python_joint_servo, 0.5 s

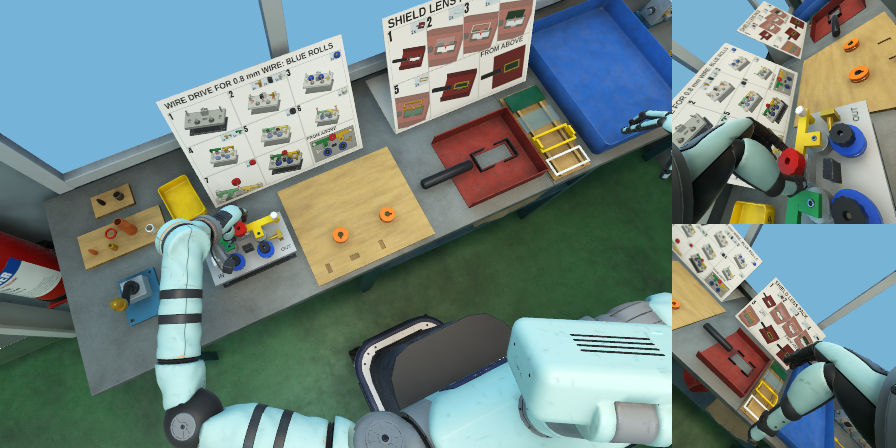R joints -18 97 77 118 147 -123 76, 320 -391 347, 0 0 -100, 100 0 0, 81, tips 13 -10 103, 18 89 104, 3 89 105. L joints 65 75 -47 83 125 -74 -8, 571 329 114, -1 1 -100, -67 74 1, 24, tips 13 -14 105, 13 -65 106, 5 -37 62. Torso joints 231. Base. Camera 243 240 966, 28 -13 -95, -42 -91 0
right.servo_j([-0.311, 1.695, 1.352, 2.059, 2.559, -2.153, 1.327])
right.gripper.move(0.081)
right.move_thumb(0.013, -0.010, 0.103)
right.move_index(0.018, 0.089, 0.104)
right.move_middle(0.003, 0.089, 0.105)
left.servo_j([1.133, 1.312, -0.825, 1.456, 2.186, -1.297, -0.147])
left.gripper.move(0.024)
left.move_thumb(0.013, -0.014, 0.105)
left.move_index(0.013, -0.065, 0.106)
left.move_middle(0.005, -0.037, 0.062)
torso.move(0.231)
base.move(0.000, 0.000, 0.000)

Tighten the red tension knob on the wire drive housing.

right.servo_j([-0.310, 1.698, 1.355, 2.054, 2.563, -2.156, 1.329])
left.servo_j([1.276, 1.368, -1.042, 1.808, 1.490, -1.447, 1.507])
left.move_thumb(0.012, -0.013, 0.105)
left.move_index(0.012, -0.065, 0.106)
torso.move(0.230)
